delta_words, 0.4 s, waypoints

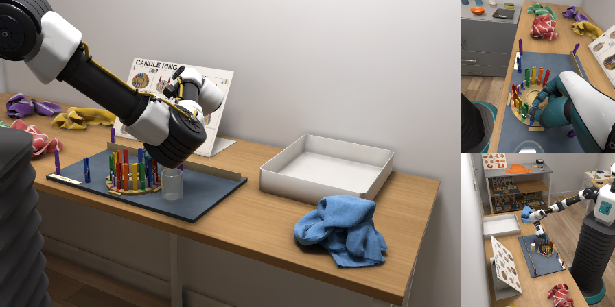R -199 470 1199, -35 87 -34, -68 2 73, 0, tips 17 39 124, 17 55 125, 6 45 63, -10 43 56, -22 41 51. Base. Camera 586, 1 36 93, 100 -3 0

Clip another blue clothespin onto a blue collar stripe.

R down 20 tipaway 0t502512496i501488495m500500500r500500500l500500500 B500500500
